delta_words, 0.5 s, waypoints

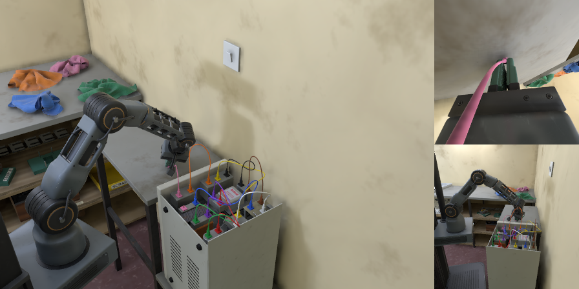R -174 941 1312, -35 86 36, -93 -31 -17, 5. Camera 968, 0 55 84, 100 -1 0

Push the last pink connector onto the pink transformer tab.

R left 6 up 168 near 100 tipnear 11 ccw 12 tipright 15 close 5
